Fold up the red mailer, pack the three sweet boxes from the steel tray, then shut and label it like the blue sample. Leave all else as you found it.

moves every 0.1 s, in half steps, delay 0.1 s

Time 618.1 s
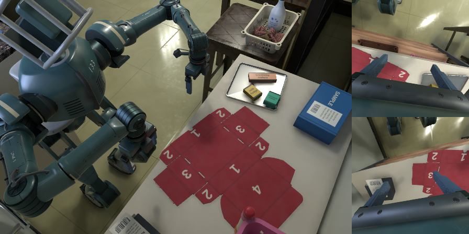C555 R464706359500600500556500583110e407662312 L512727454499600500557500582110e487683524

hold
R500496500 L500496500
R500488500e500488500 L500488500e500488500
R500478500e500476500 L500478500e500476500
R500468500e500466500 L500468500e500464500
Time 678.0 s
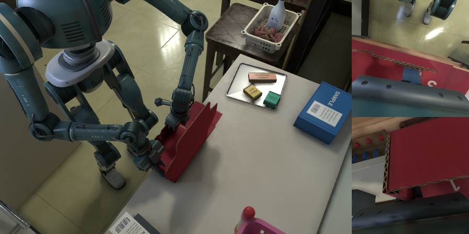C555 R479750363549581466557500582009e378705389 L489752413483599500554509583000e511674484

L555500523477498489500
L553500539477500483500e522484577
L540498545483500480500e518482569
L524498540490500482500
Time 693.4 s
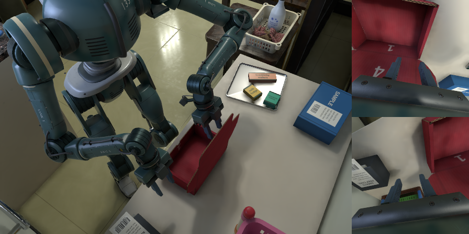C555 R482722339528593476565500576045e399700367 L526723390528593476565500576045e548663468

hold
hold
hold
hold
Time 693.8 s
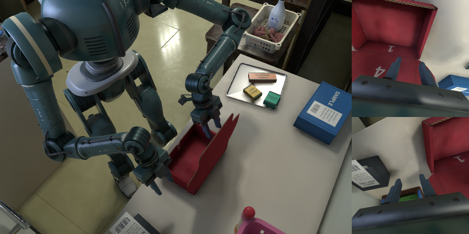C555 R481722339528593475565500576045e398700367 L525722391529593476565500576045e547663469

R502494511497488503500 L511500522501498502537
R507488523493474504500 L523502547
R511482530490466506500 L536502572503498503500
R511480530490464506500 L547504589504496505500
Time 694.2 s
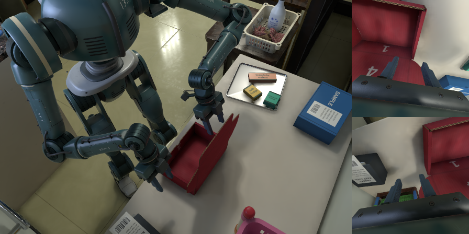C555 R482719344530592476552506585045e399699365 L529723400528593477564500577067e549661478

R511482530490464506500 L555504596505494506500
R508484530490464506500 L558504593502494506500
R507484526490464506500 L567506585504496505500e497450596
R504484523491464508500 L574508578504496505500e491452580
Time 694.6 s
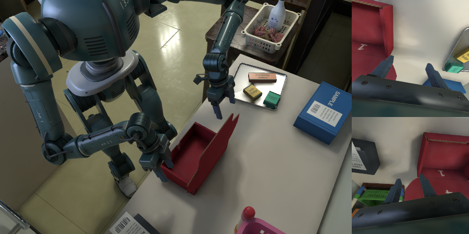C555 R484716349532592477530514594045e399697363 L540723418525595480561500579082e549655496

R499488517491464508500 L586506568504496505500e489454569
R494488511490464506500 L591508561504496505500
R489490502491464505500 L597508553504496505500
R485494495491464505500 L599510549504496505500
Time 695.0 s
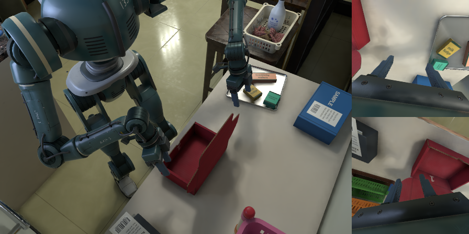C555 R483713353533592479502522598045e399695359 L559725432522596484559500581082e547646511

R479496489490466506500 L601508545503496503500
R473498481490466506500 L598508545503496503500
R468500475490464506500 L599508546504496505500
R465502472491464508500 L594508543504496505500
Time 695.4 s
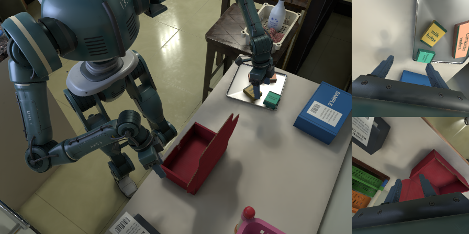C555 R477712349534592481472530591045e390690352 L583727444518597487556501583082e545643515

R465502469491464508500 L576506535
R466500471490466506500 L551504525503498500500
R466500474491468505500 L526502512
R472500477493472504500
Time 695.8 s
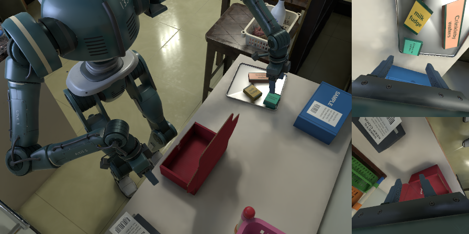C555 R470713343534592483448534578045e380684347 L595728450517598489555500584082e546644513

R482502486497484503500 L500500500
R495500497498494501500
R500500500
hold
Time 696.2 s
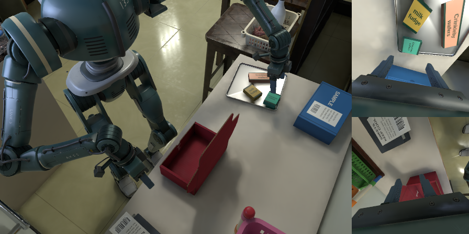C555 R468713341535592484441535573045e377682346 L595728450517598489555500584082e546644513

hold
hold
hold
L500500503
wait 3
L499520498
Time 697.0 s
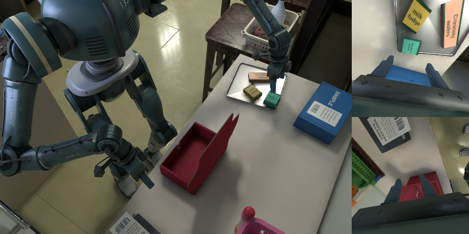C555 R468713341535592484442535573045e377682346 L595728450517598489555500584082e546644513

L499542498500498500500
L497562500
L497570500500498500500
L497566500
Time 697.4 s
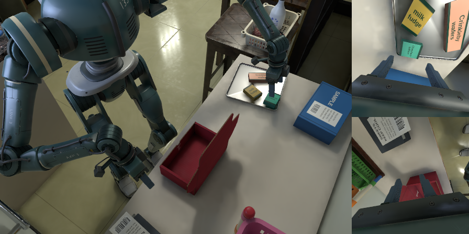C555 R468713341535592484442535573045e377682346 L594738450517598489554500584082e547649509

L499554498e503518479
L500538500
L500526500
L500514500
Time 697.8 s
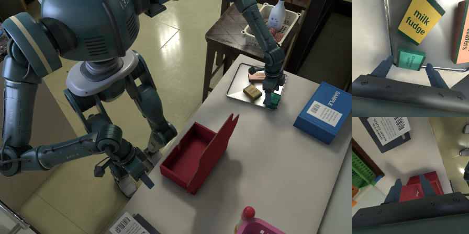C555 R468713341535592484442535573045e377682346 L594749450518598489554500584082e547653505

L500504500
L500500500
hold
L500500500500500500497
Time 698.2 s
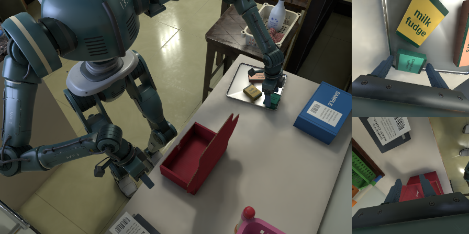C555 R468713341535592484442535573045e377682346 L594750450518598489554500584082e547653505

L500500500500500500496
hold
L500500500500500500497
hold
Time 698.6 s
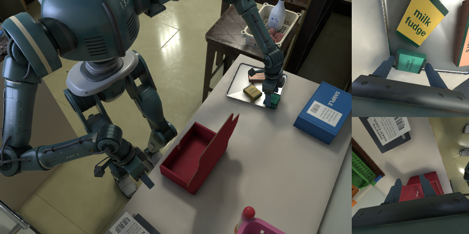C555 R468713341535592484442535573045e377682346 L594750450518598489554500584078e547653505

L500500500500500500497
hold
L500500500500500500497
hold
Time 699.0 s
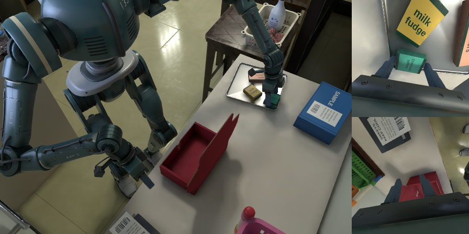C555 R468713341535592484442535573045e377682346 L594750450518598489554500584069e547653505

L500500500500500500497
hold
hold
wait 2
L500476500500500500497
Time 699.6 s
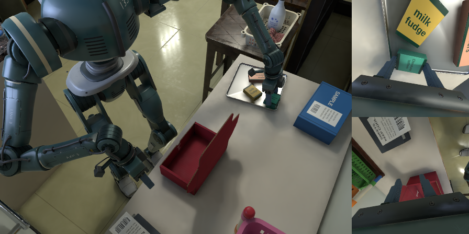C555 R468713341535592484442535573045e377682346 L594750450518598489554500584067e547653505

L500450500500500500496
L500422500500500500508
L493408498
L474412488
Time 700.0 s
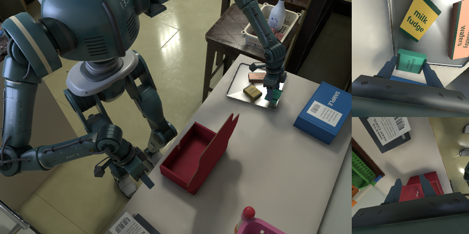C555 R468713341535592484442535573045e377682346 L594738450518598489554500584066e547646511

L448428477
L426454464
L409480457500502500500
L404496454
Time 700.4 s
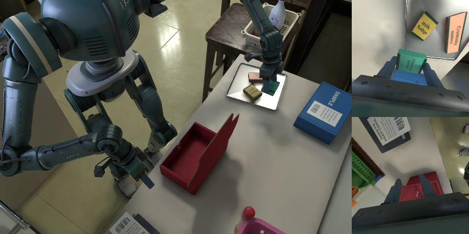C555 R468713341535592484442535573045e377682346 L584725445518598489554500584067e546643515

L400498452498502501500
L402498453e510508475
L404498451e512514465
L406498444500502500500
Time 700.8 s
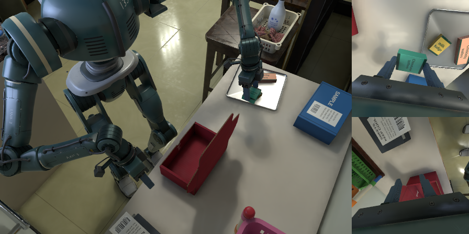C555 R468713341535592484442535573045e377682346 L563724435518598489555500584067e547644512

L407500440
L416500432
L421500426498502501500
L427500417e506536404
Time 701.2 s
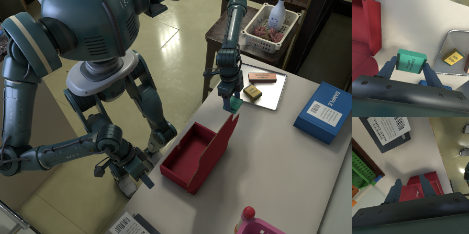C555 R468713341535592484442535573045e377682346 L541724419518598488556500583067e550654495

L436500412e501532395
L442500410
L445502407500502500500
L448500405
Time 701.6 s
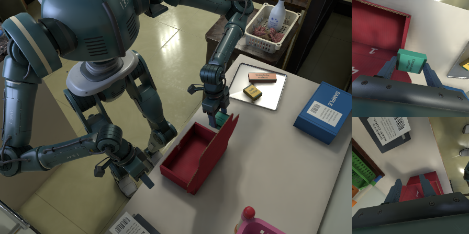C555 R468713341535592484442535573045e377682346 L528724400517598488556500583067e549661472

L448500405
L447502406498502501500e464510398
L447502406
L448504407
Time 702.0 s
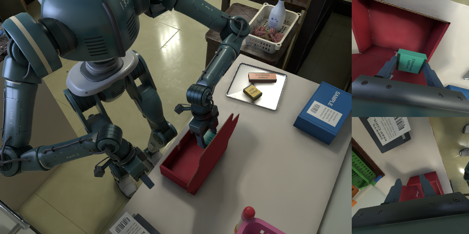C555 R468713341535592484442535573045e377682346 L517724379517598488557500582067e541664450

L450512413
L467538441500502500500
L484564469
L496576490
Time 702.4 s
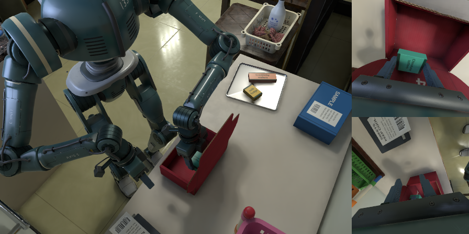C555 R468713341535592484442535573045e377682346 L508730364517598489558499581067e531668437

L500576500e480526499
L501568502e484520500
L500558500
L500542500
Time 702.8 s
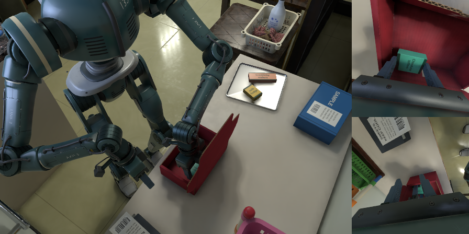C555 R468713341535592484442535573045e377682346 L508746363517598488558500581067e527673436

L501528502
L501514502
hold
hold
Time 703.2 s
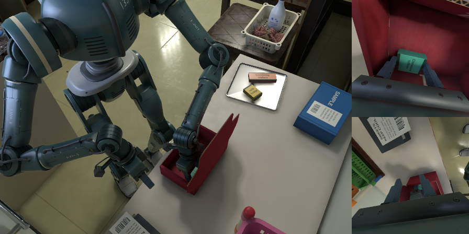C555 R468713341535592484442535573045e377682346 L508750363517598488558500581067e526675436

L500500500
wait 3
L500500500500500500513
hold
hold
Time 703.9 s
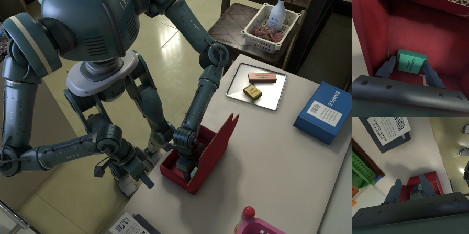C555 R468713341535592484442535573045e377682346 L508750363517598488558500581079e526675436

hold
hold
L500492500
L498478501
L498454501
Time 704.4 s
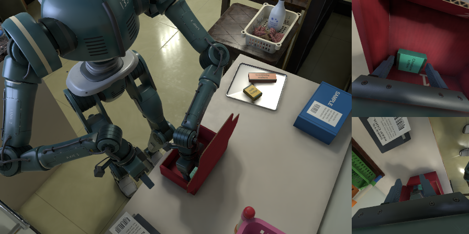C555 R468713341535592484442535573045e377682346 L507748363517598488558500581080e526674437

L501432502
L501414502
L502408506500498500500e528462502
L518428532501496502500e540466524
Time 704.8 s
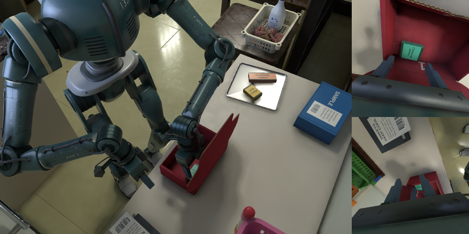C555 R468713341535592484442535573045e377682346 L508731364517598488558500582080e532668437

L536456565503492503500e550480557
L550480587501490504500e554490580
L553492594501490504500
L553498594503490503500
